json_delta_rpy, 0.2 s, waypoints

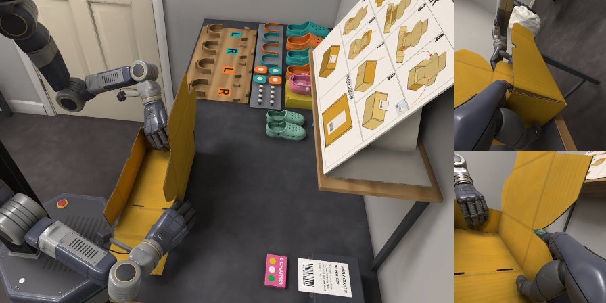R 574 -154 804, 0 69 -73, 54 61 58, 43, tips 22 27 122, 21 85 125, 4 85 125, -12 80 121, -28 82 110. L 490 101 806, 41 -9 -91, -5 99 -12, 16, tips 17 -30 123, 21 -58 123, 4 -63 124, -12 -62 121, -28 -65 109. Base. Camera 759 -647 1618, -6 68 -73, 99 12 2

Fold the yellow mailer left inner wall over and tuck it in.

{"right": {"position": {"x": -1.4, "y": 2.3, "z": -7.8}, "rotation": {"roll": -0.1, "pitch": 0.0, "yaw": 0.2}, "grip": 0.55, "thumb": {"thumb_x": -6.0, "thumb_y": -9.0, "thumb_z": 2.0}, "index": {"index_x": 0.0, "index_y": -4.0, "index_z": 1.0}, "middle": {"middle_x": 0.0, "middle_y": -3.0, "middle_z": 0.0}, "ring": {"ring_x": 0.0, "ring_y": -4.0, "ring_z": 0.0}, "little": {"little_x": 0.0, "little_y": -4.0, "little_z": 0.0}}, "left": {"position": {"x": 0.1, "y": -2.4, "z": 2.4}, "rotation": {"roll": 1.5, "pitch": -0.4, "yaw": -0.5}, "grip": 0.00, "thumb": {"thumb_x": 2.0, "thumb_y": -30.0, "thumb_z": -12.0}, "index": {"index_x": 0.0, "index_y": 10.0, "index_z": -3.0}, "middle": {"middle_x": 0.0, "middle_y": 7.0, "middle_z": -2.0}, "ring": {"ring_x": 0.2, "ring_y": 2.4, "ring_z": -0.3}, "little": {"little_x": 0.0, "little_y": 4.0, "little_z": 0.0}}}
